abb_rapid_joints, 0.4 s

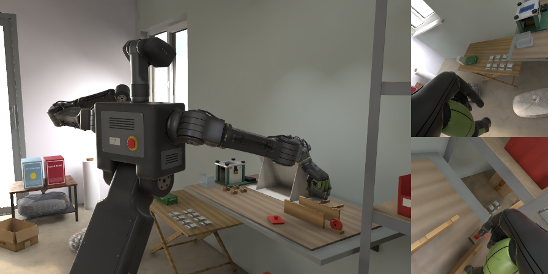R joints 66 47 -69 66 41 -96 111, 560 -472 137, 6 3 -100, -6 -100 -4, 35, tips 15 12 124, 15 81 125, 6 43 74, -10 40 66, -22 39 60. L joints 85 89 -56 144 78 -97 71, 330 329 352, 0 0 -100, -94 -34 0, 9, tips 15 -29 124, 15 -64 125, 7 -44 74, -10 -40 66, -22 -39 60. Torso joints 468. Base. Camera -859 -864 571, 82 55 -14, 56 -83 0
T_ROB_R: MoveAbsJ [66.2,47.0,-69.1,66.0,40.6,-95.8,110.7], vmax, fine, tool0;
T_ROB_R: g_MoveTo 34.9;
T_ROB_R: Set_thumb [15.4,12.5,124.4];
T_ROB_R: Set_index [15.5,81.5,125.4];
T_ROB_R: Set_middle [6.1,43.4,74.1];
T_ROB_R: Set_ring [-10.0,40.1,66.1];
T_ROB_R: Set_little [-21.7,39.0,59.9];
T_ROB_L: MoveAbsJ [85.2,88.7,-55.8,144.2,77.6,-96.7,70.8], vmax, fine, tool0;
T_ROB_L: g_MoveTo 9.5;
T_ROB_L: Set_thumb [15.1,-29.5,124.2];
T_ROB_L: Set_index [15.4,-64.1,125.4];
T_ROB_L: Set_middle [6.6,-43.9,74.3];
T_ROB_L: Set_ring [-10.2,-40.0,65.6];
T_ROB_L: Set_little [-21.7,-38.9,59.5];
Set_torso [468.0];
Set_base [0.0,0.0,0.0];

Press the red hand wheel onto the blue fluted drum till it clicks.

T_ROB_R: MoveAbsJ [63.1,53.4,-66.4,60.9,44.7,-93.7,120.6], vmax, fine, tool0;
T_ROB_R: g_MoveTo 36.9;
T_ROB_R: Set_thumb [15.4,11.2,124.4];
T_ROB_R: Set_index [15.4,82.7,125.4];
T_ROB_R: Set_middle [6.1,43.5,73.7];
T_ROB_R: Set_ring [-10.1,40.2,65.6];
T_ROB_R: Set_little [-21.2,39.1,59.5];
T_ROB_L: MoveAbsJ [85.2,88.6,-55.8,144.1,77.6,-96.8,70.8], vmax, fine, tool0;
T_ROB_L: g_MoveTo 9.2;
T_ROB_L: Set_thumb [15.0,-29.7,124.1];
T_ROB_L: Set_index [15.4,-63.8,125.3];
T_ROB_L: Set_middle [6.6,-43.9,74.4];
T_ROB_L: Set_ring [-10.2,-39.9,65.7];
T_ROB_L: Set_little [-21.7,-39.7,58.7];
Set_base [0.1,0.0,0.0];
